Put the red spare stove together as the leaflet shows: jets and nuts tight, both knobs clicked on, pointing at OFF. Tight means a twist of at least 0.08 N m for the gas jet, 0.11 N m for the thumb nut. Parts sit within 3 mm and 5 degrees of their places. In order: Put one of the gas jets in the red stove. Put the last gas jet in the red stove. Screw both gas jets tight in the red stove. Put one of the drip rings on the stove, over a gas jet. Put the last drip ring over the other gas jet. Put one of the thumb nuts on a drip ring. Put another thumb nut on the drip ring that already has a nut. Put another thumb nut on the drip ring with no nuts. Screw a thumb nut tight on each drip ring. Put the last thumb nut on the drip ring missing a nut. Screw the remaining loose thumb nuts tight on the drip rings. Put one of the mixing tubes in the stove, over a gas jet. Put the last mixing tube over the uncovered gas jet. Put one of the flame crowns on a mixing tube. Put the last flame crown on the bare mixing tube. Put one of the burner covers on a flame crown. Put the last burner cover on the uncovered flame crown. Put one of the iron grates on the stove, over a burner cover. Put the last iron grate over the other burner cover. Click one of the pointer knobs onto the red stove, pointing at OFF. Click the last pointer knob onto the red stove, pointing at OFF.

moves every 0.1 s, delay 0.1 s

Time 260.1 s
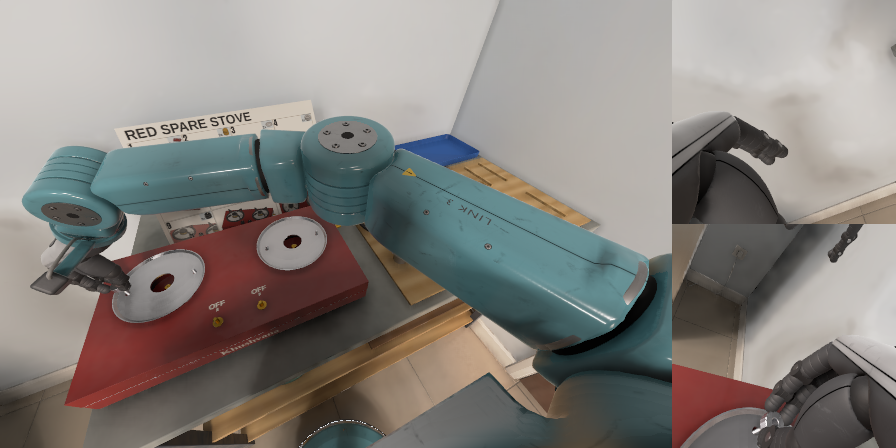C546 R406588299500600500401500512012t515534624i524560625m506560626e502537305 L338569283500600500565500424096t515512623i524398626m506393625e370533194 E477546

R500505500e501509501
R500504500e501510501
hold
hold
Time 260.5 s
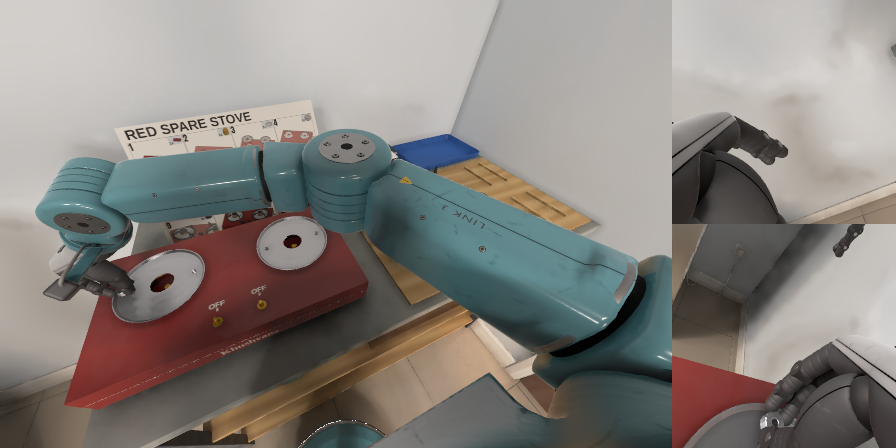C546 R406590299500600500401500512012t515533624i524560625m506560626e502540305 L338569283500600500565500424096t515512623i524398626m506393625e370533194 E477546

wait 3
R500500500
hold
hold
R500502500t499511496i499495498m500494497
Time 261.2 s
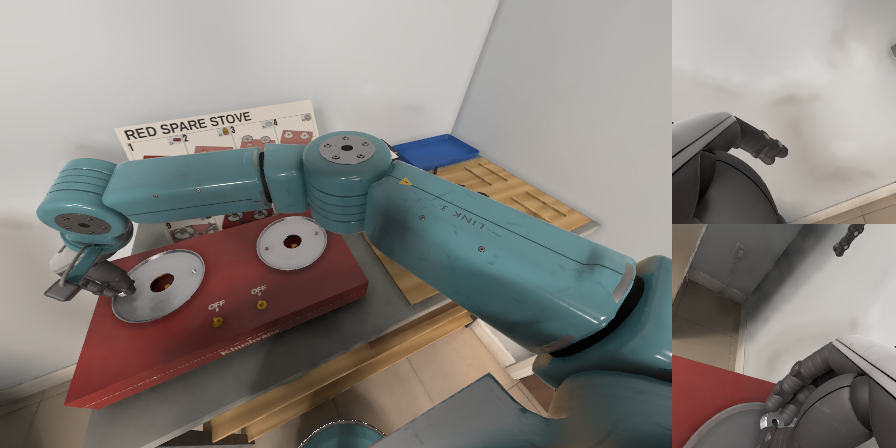C546 R406590299500600500401500512012t515533624i524560625m506560626e502540305 L338569283500600500565500424096t515512623i524398626m506393625e370533194 E477546

R500504500500502500500
R501503500500515500500e499501499
R501502501500527500500
R500502501500522500500t500511497
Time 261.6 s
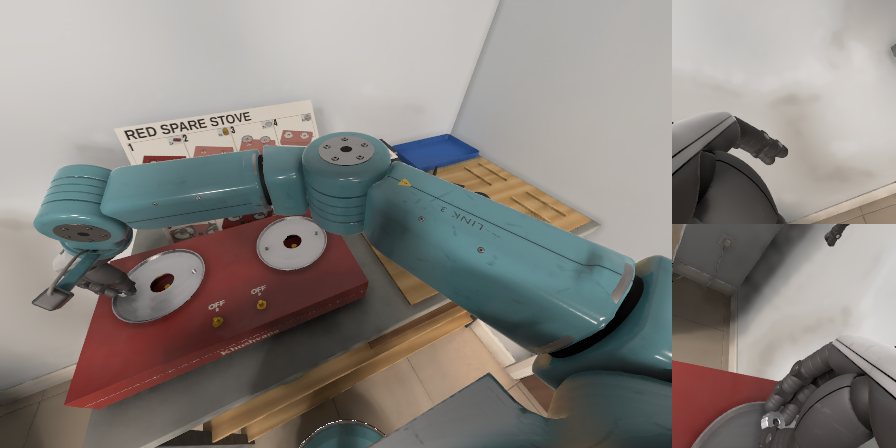C546 R406591299500600500403500525011t514534624i524560625m506560625e502541305 L338569283500600500565500424096t515512623i524398626m506393625e370533194 E477546

R500501501500510500500
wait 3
Rt500506498i500498499m500497499
R500500501t500499500i500499500m500499500
Ri500501500m500501500
Rt500499500i500502500m500502500
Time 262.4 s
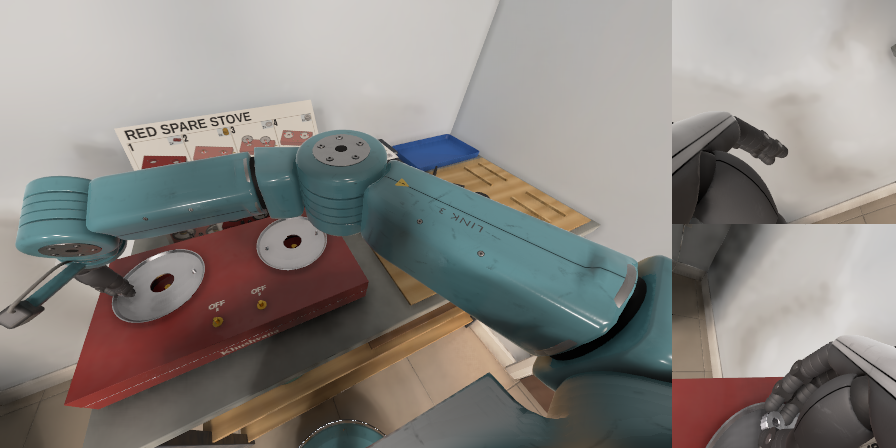C546 R406591299499600500408500539014t514532624i524560625m506561625e501540304 L338569283500600500565500424096t515512623i524398626m506393625e370533194 E477546

Rt500498500i500503500m500503500
R501500500t500497500i500503500m500503500
R500495500t500497500i500503500m500503500
R501488500
R508484503500499500500m500502500
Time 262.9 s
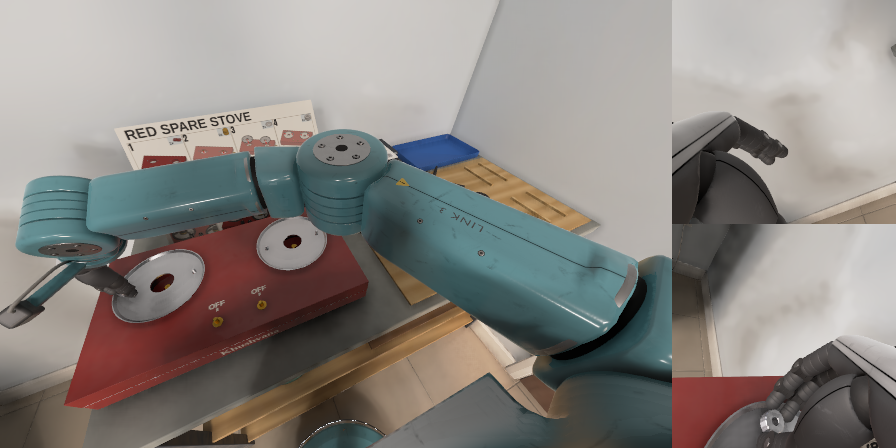C546 R406591299500600500408500539020t514529624i524564625m506564625e501539304 L338569283500600500565500424096t515512623i524398626m506393625e370533194 E477546

R518485507t501499500
R531488512500499500500i500501501
R540490515500498500500
R547493517
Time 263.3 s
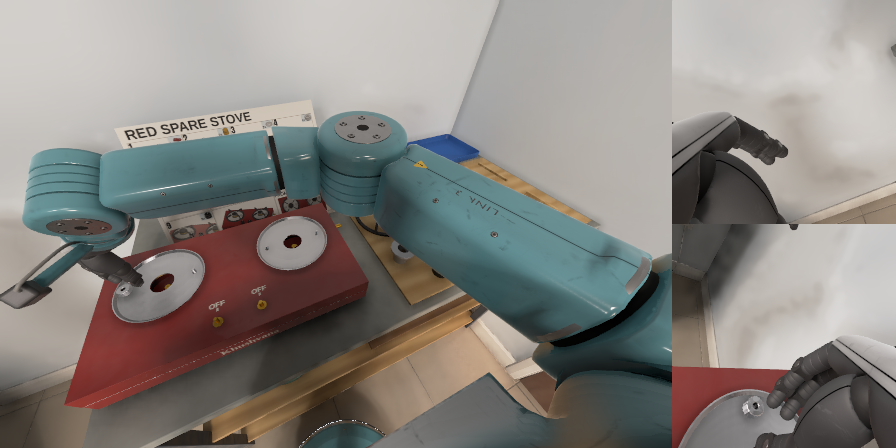C546 R413585302499600500407499538023t515528624i524565625m506566625e508536310 L338569283500600500565500424096t515512623i524398626m506393625e370533194 E477546

R551495519499498499500
R553497520499497499500
R554498520499497499500e553497520
R554498519500497499500
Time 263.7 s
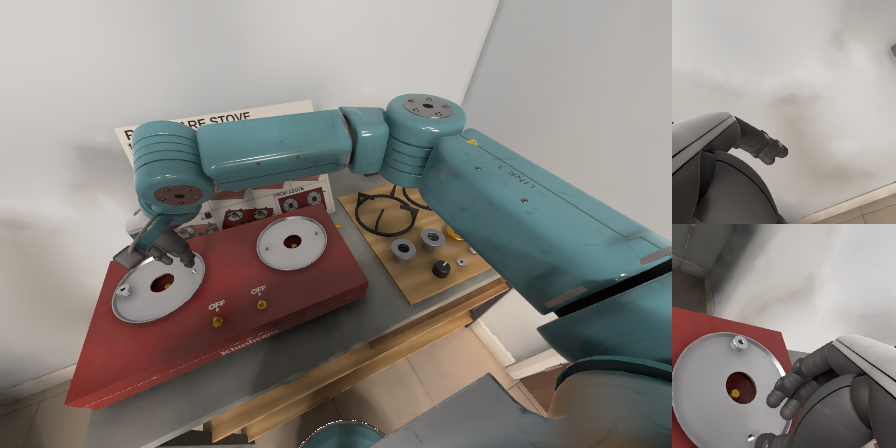C546 R434582310499600500406499535023t515528624i524566626m506566625e528536322 L338569283500600500565500424096t515512623i524398626m506393625e370533194 E477546

R553499519500497499500
R553500520
R554501521499498499500
R554501520499497499500
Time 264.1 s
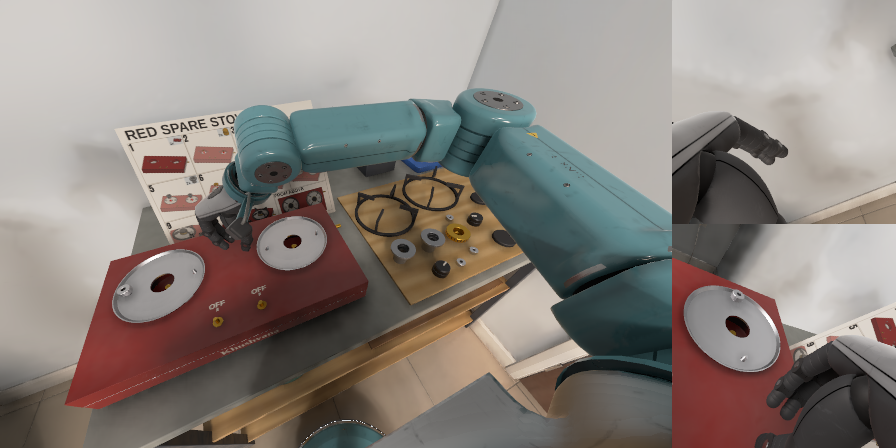C546 R456581318499600500405499531023t515528624i524566626m506566625e551536327 L338569283500600500565500424096t515512623i524398626m506393625e370533194 E477546

R553501520499497499500e556502494
R553501520500497500500e555500489
R553502520
R553503519500498499500
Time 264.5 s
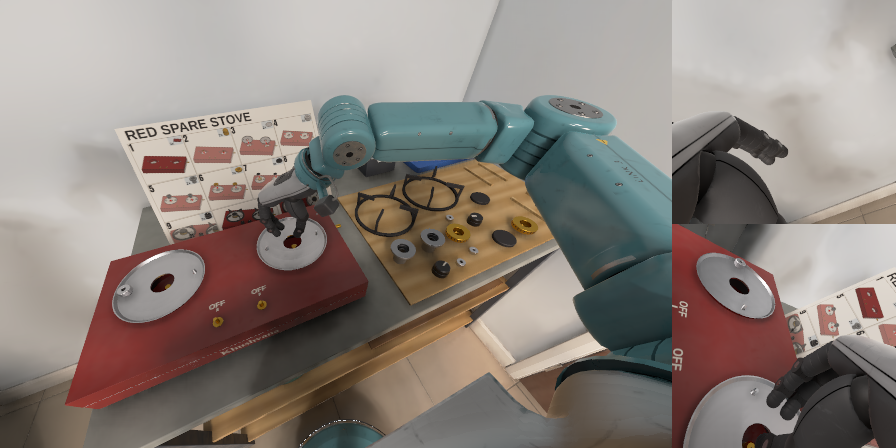C546 R478582326499600500404499527023t515528624i524566626m506566625e575537325 L338569283500600500565500424096t515512623i524398626m506393625e370533194 E477546

R553503520499497499500
R553504520499497499500
R553504520500498499500
R552504520500498499500
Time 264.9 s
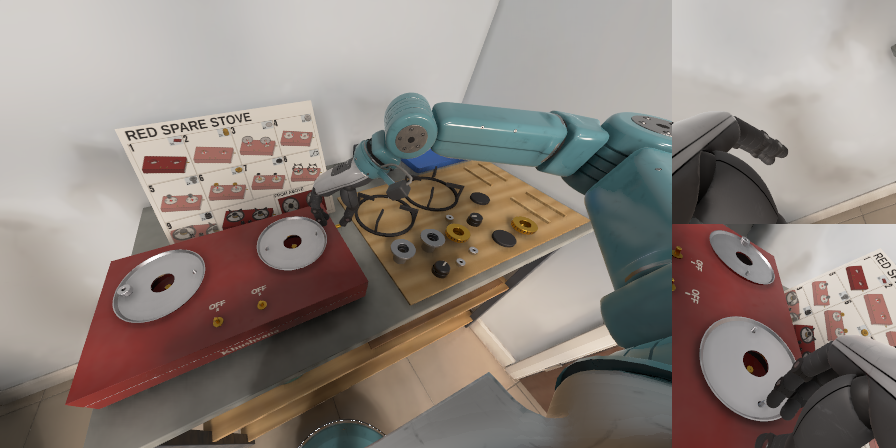C546 R501583335499600500403499524023t515528624i524566626m506566625e595540316 L338569283500600500565500424096t515512623i524398626m506393625e370533194 E477546

R552505520500497499500
R553506519
R553506519500498500500
R552507520500497500500
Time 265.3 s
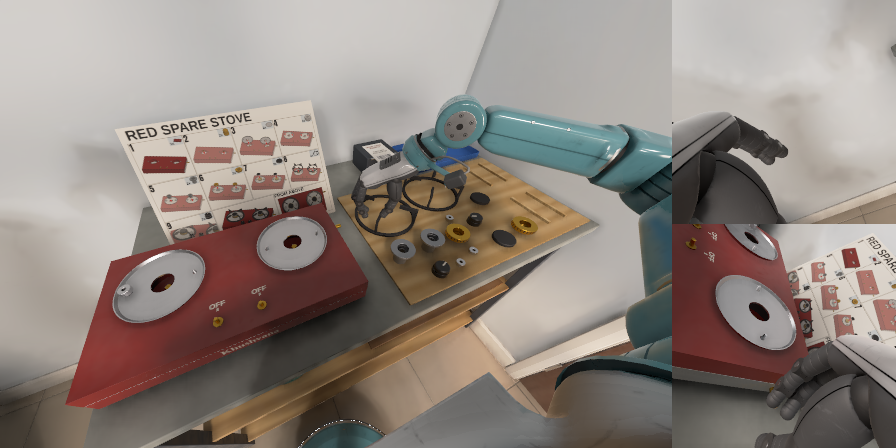C546 R523585343500600500402500521023t515528624i524566626m506566625e609542305 L338569283500600500565500424096t515512623i524398626m506393625e370533194 E477546

R552508520500497499500
R552509520500497499500
R552510519
R551512519500498500500
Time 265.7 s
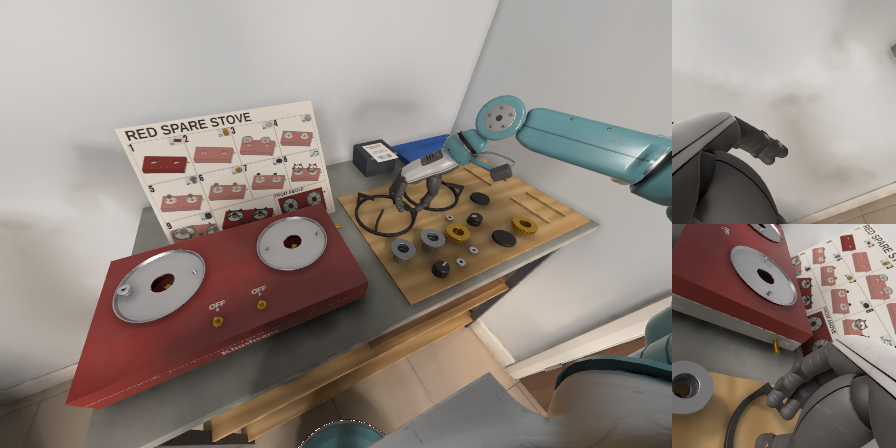C546 R545588351500600500401500517023t515528624i524566626m506566625e616543297 L338569283500600500565500424096t515512623i524398626m506393625e370533194 E477546

R551514519500497499500
R551516519
R548518518501498499500
R539517514
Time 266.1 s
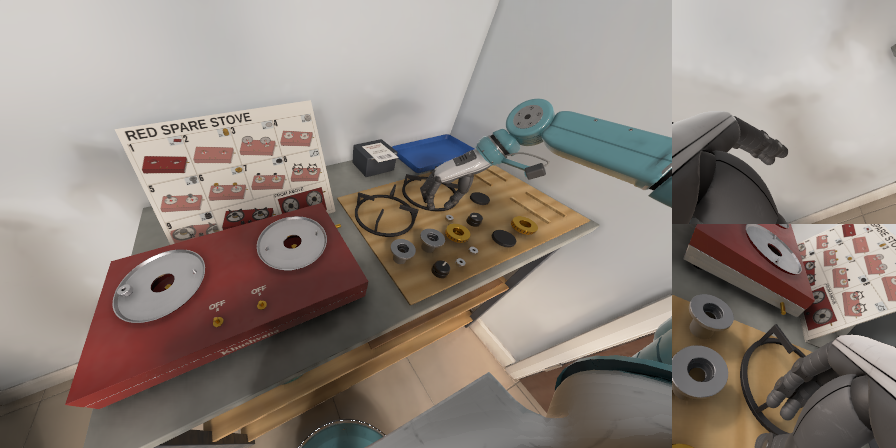C546 R566594359500600500401500514023t515528624i524566626m506566625e618543294 L338569283500600500565500424096t515512623i524398626m506393625e370533194 E477546

R527515510500498499500
R514509506
hold
hold
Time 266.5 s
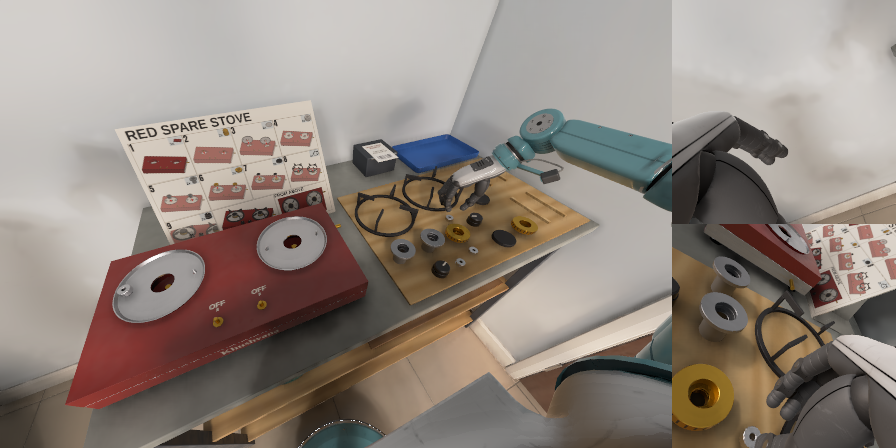C546 R579600363500600500401500511023t515528624i524566626m506566625e617545296 L338569283500600500565500424096t515512623i524398626m506393625e370533194 E477546

hold
R500508500t500499500i500501500m500501500
R500516500
R500520501
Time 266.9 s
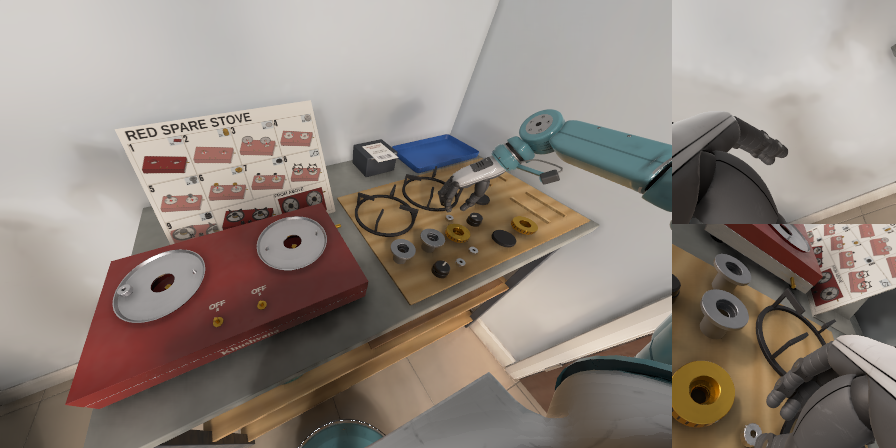C546 R579601364500600500401500511023t515528624i524566626m506566625e617545296 L338569283500600500565500424096t515512623i524398626m506393625e370533194 E477546

R500519501
R500513500
R500508499
R500504500
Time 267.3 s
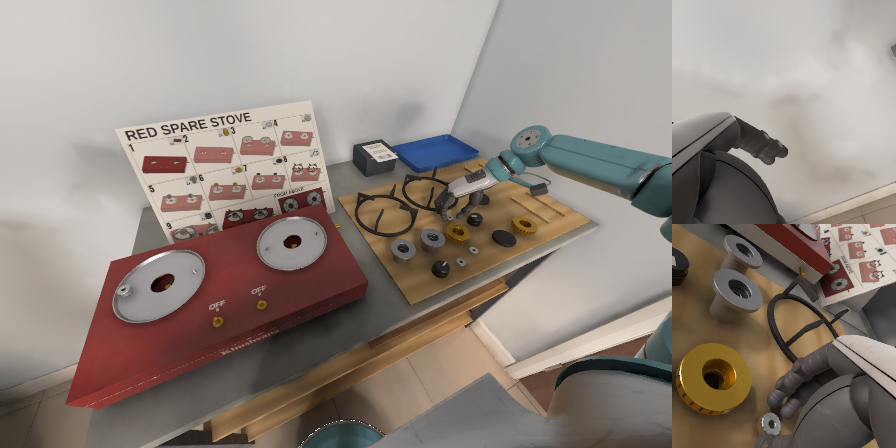C546 R579609364500600500401500512025t515527624i524567626m506567625e616547297 L338569283500600500565500424096t515512623i524398626m506393625e370533194 E477546

hold
hold
hold
Rt500504500i500494500m500495500
hold
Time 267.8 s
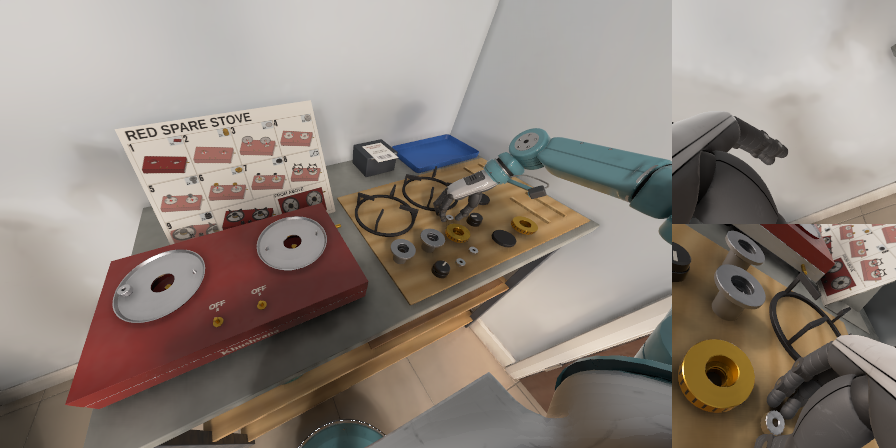C546 R579610364500600500401500511025t515527624i524567626m506567625e616547297 L338569283500600500565500424096t515512623i524398626m506393625e370533194 E477546

Ri500494500m500495500
Rt500503501i500493500m500495500
Rt500503501i500494500m500495500
Rt500499500i499493500m500499500
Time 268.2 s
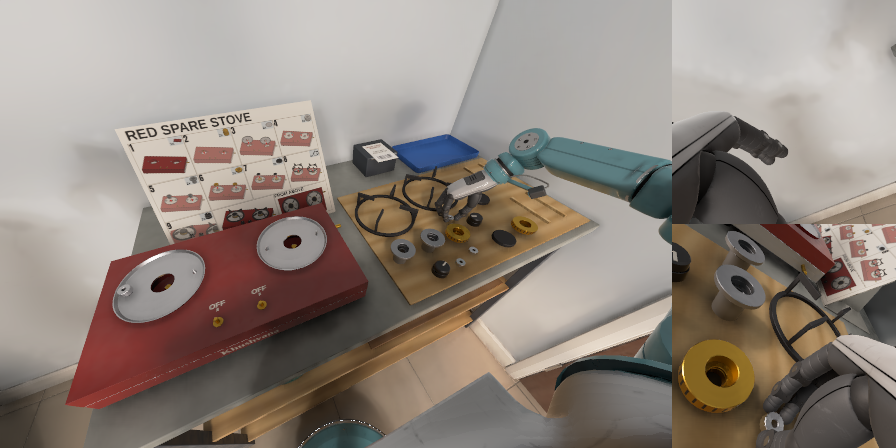C546 R579610364500600500401500511014t515531625i524559626m506561626e616547297 L338569283500600500565500424096t515512623i524398626m506393625e370533194 E477546

Rt500504499i499497499m500498499
Rt501509497i499497498m500497498
Rt501510497
Ri499497498
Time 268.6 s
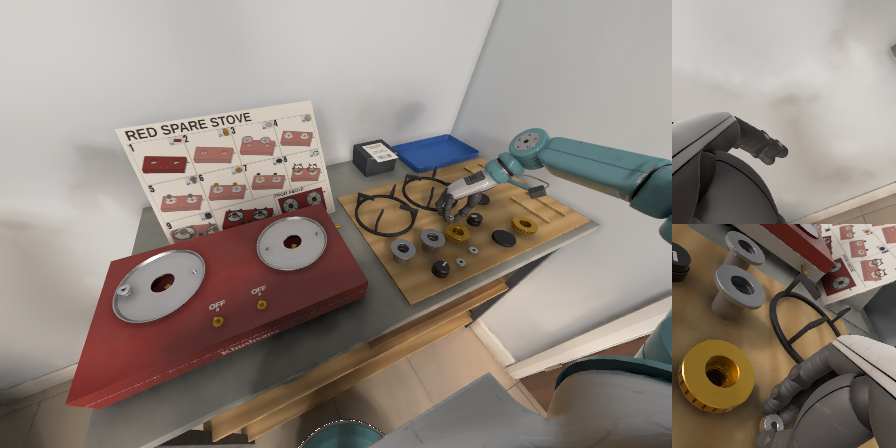C546 R579610364500600500401500511012t515531624i524557626m506560625e616547297 L338569283500600500565500424096t515512623i524398626m506393625e370533194 E477546

R500497500i499496498
R500491500i499495498m500496498
R498484499
R493477498
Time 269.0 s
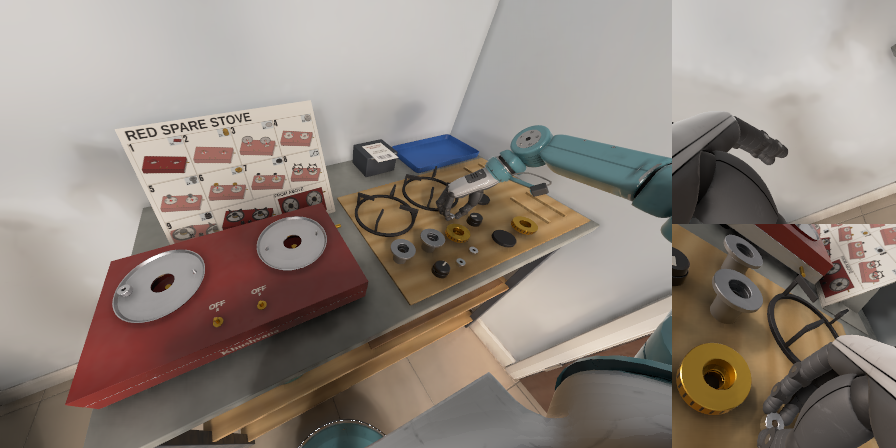C546 R579607364500600500401500511012t515532624i524557625m506560625e616547296 L338569283500600500565500424096t515512623i524398626m506393625e370533194 E477546

R485474495
R475473491500499500500t501508498
R464474487500498501500
R456478484500497501500t501509498
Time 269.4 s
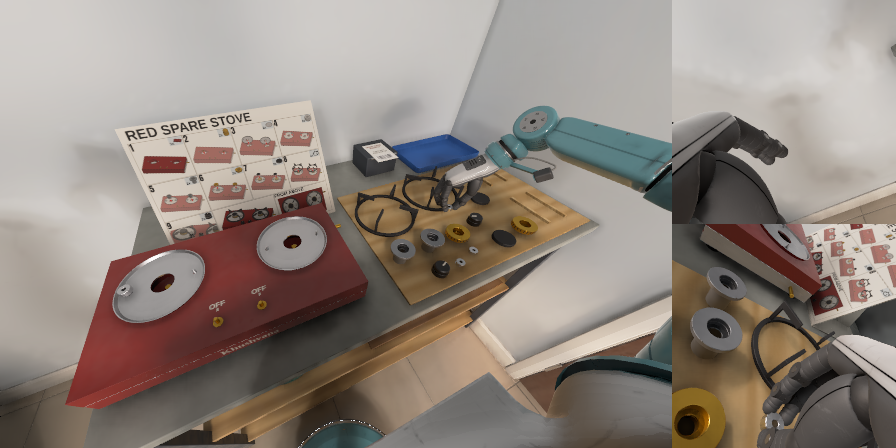C546 R571597361501600500401501511011t515532624i525557625m506560625e618544295 L338569283500600500565500424096t515512623i524398626m506393625e370533194 E477546

R452482483500497500500m500496499
R451485482
R450488482500498501500t501510497i498494498m500495498
R449490482500497501500e489499514
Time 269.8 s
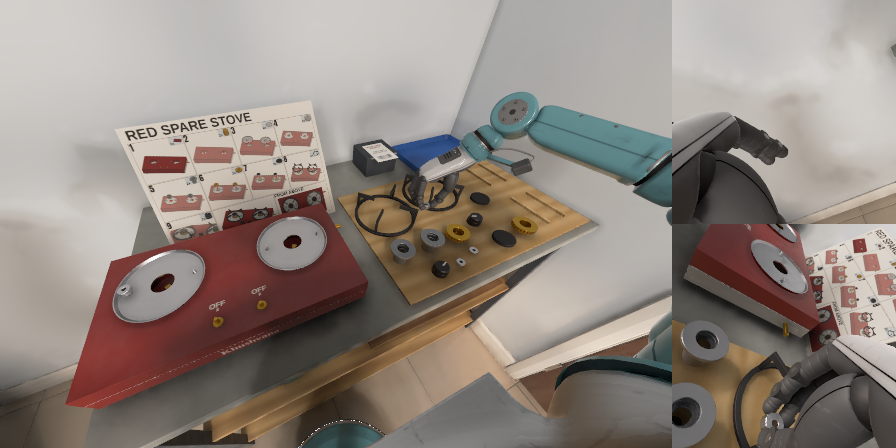C546 R551589354501600500400501507011t515532624i525557625m506560625e616544297 L338569283500600500565500424096t515512623i524398626m506393625e370533194 E477546

R449491482499497500500e485498518
R449492482500497500500t502510497
R449495481500497501500
R449495481500497501500
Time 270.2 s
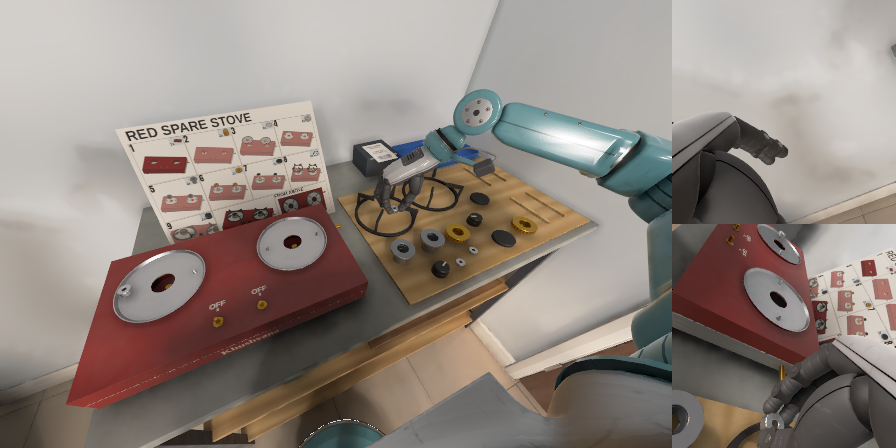C546 R530586346501600500400501503011t515532624i524557625m507560625e610544304 L338569283500600500565500424096t515512623i524398626m506393625e370533194 E477546

R449495481
R448496482500498500500e470498524
R448497482500497501500
R449497481500497501500
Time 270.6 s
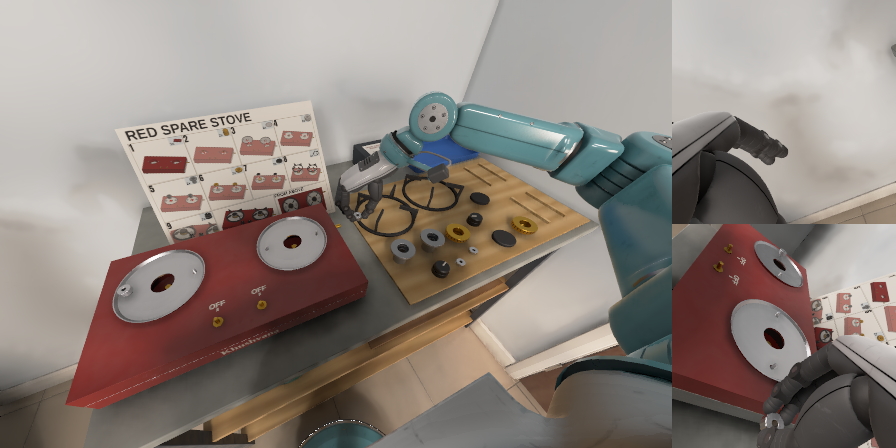C546 R508584338501600500400501500011t515532624i524557625m507560625e599544313 L338569283500600500565500424096t515512623i524398626m506393625e370533194 E477546

R449498481500497500500
R449498481500497500500
R448499482500497501500e456496516
R449499482500498501500
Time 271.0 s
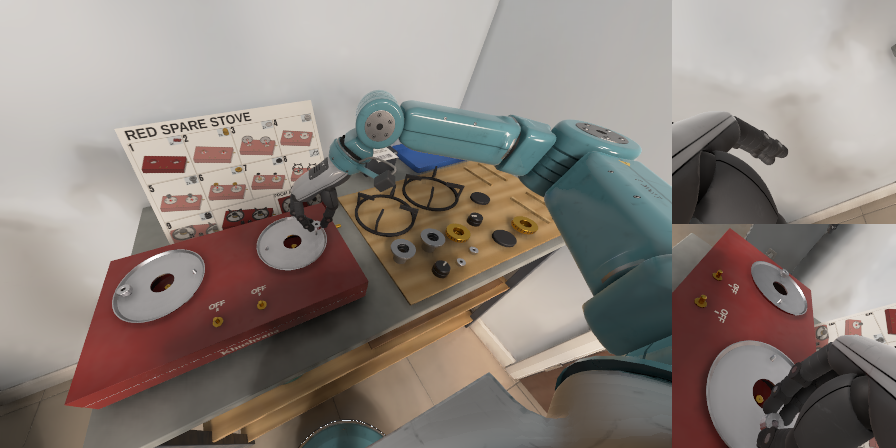C546 R486583330501600500400501495011t515532624i524557625m507560625e582544322 L338569283500600500565500424096t515512623i524398626m506393625e370533194 E477546

R449499481501498501500
R449500481501497500500
R449500482500497500500
R449500482500498501500e450496500
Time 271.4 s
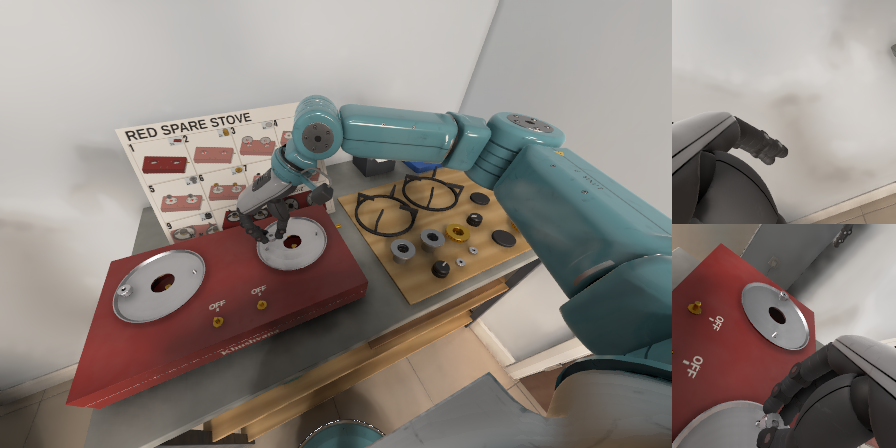C546 R464583323501600500400501491011t515532624i524557625m507560625e562543327 L338569283500600500565500424096t515512623i524398626m506393625e370533194 E477546

R449500481500498501500
R449500481501497501500
R452501483
R459500486500498501500
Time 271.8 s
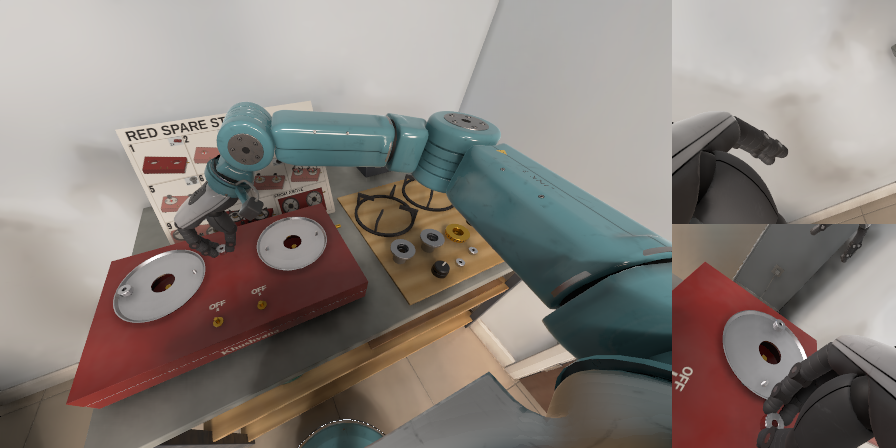C546 R443583315501600500401501488011t515532624i524557625m507560625e540542326 L338569283500600500565500424096t515512623i524398626m506393625e370533194 E477546

R470500489
R480500493500499501500
R488500496
Rt501510497i499495499
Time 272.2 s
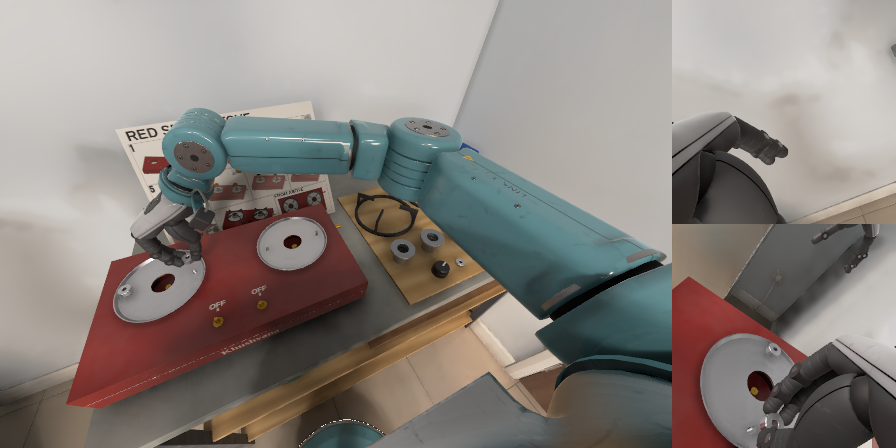C546 R431583311500600500401500486011t515532624i524557625m507560625e527542322 L338569283500600500565500424096t515512623i524398626m506393625e370533194 E477546

hold
hold
hold
hold
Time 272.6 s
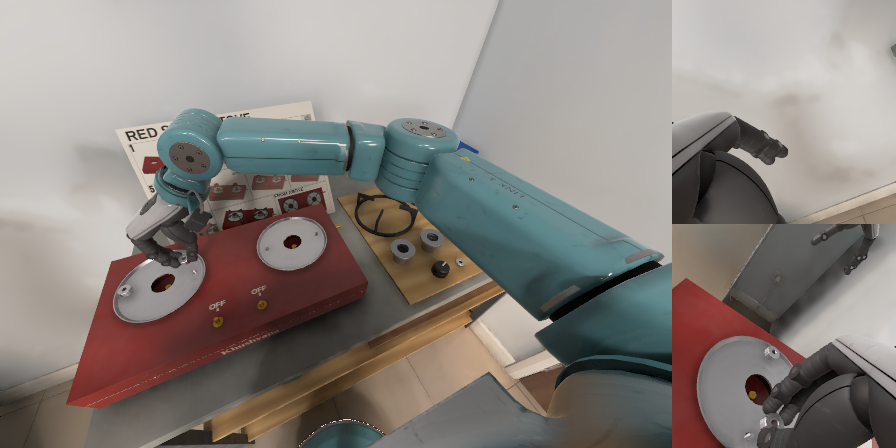C546 R431583310500600500401500486011t515533624i524558626m507560625e525542321 L338569283500600500565500424096t515512623i524398626m506393625e370533194 E477546

R500505500
R500510501
R500513501e501503501
R500513500500500499500
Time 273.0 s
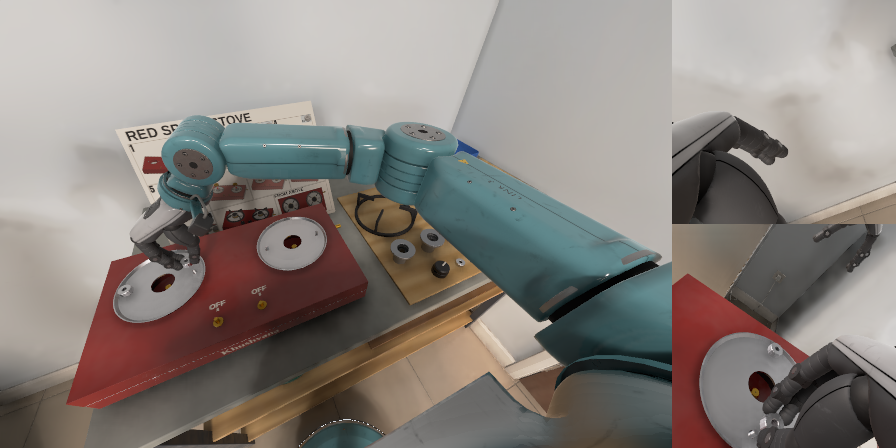C546 R431586311500600500401500486011t515533624i524558626m507560625e526543321 L338569283500600500565500424096t515512623i524398626m506393625e370533194 E477546

R500511499
R500508500
R500506500
R500504500
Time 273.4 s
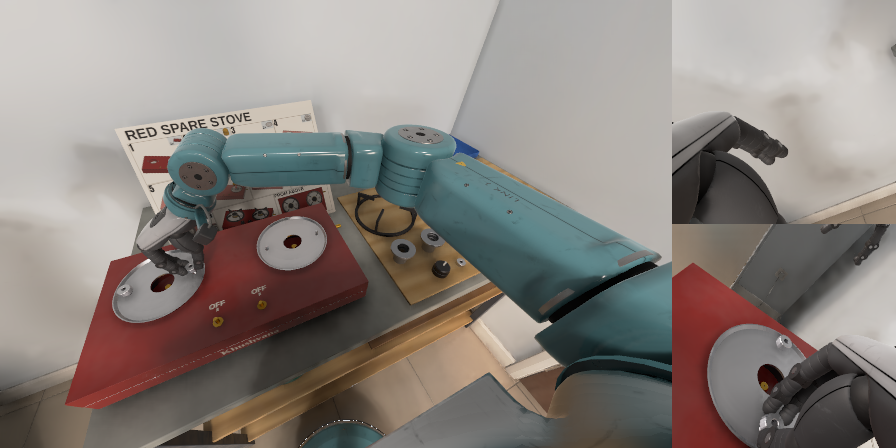C546 R431590310501600500401501486011t515533624i524558626m507560625e526544321 L338569283500600500565500424096t515512623i524398626m506393625e370533194 E477546

R500502500
hold
hold
R500502500t501512497i499493498m499494498
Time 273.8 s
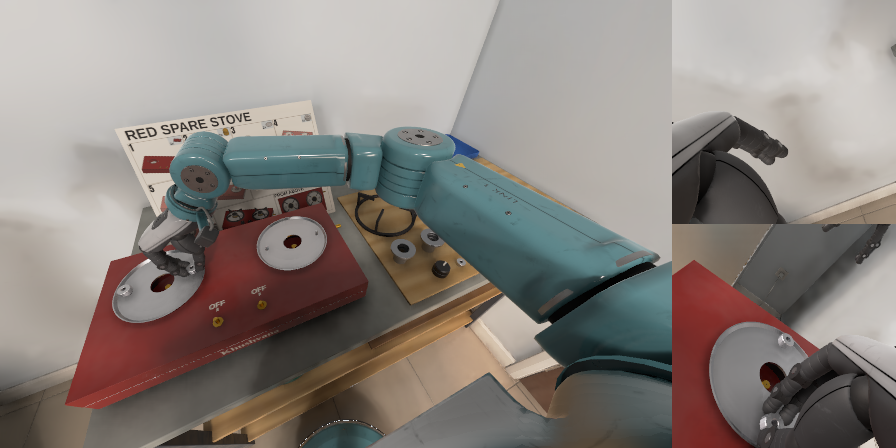C546 R431591310501600500401501486011t515533624i524558626m507560625e526545321 L338569283500600500565500424096t515512623i524398626m506393625e370533194 E477546

R500504500500503500500t501512496
R500503500500518500500e504504501
R500502500500535500500t501513496e500511499
R500502501500547500500
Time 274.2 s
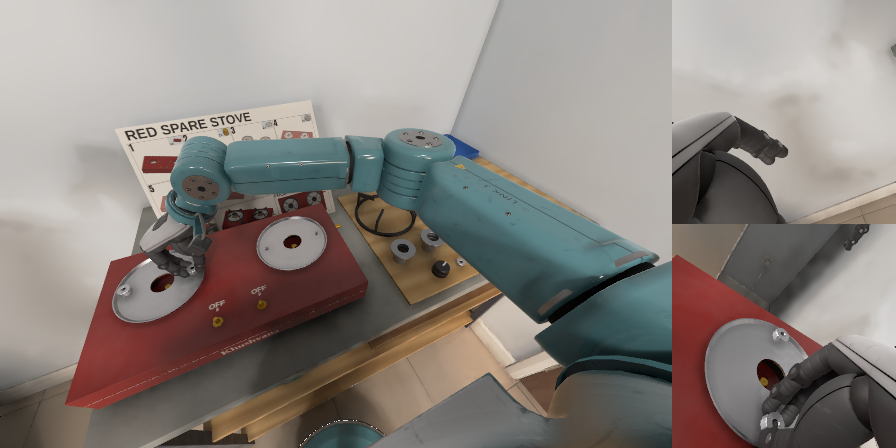C546 R431591310501600500400501503010t515533624i525557626m506559625e526546321 L338569283500600500565500424096t515512623i524398626m506393625e370533194 E477546

R500502501500553500500
R500501501500557500500
R501501501501559500500e464494480
R501501501501546500500
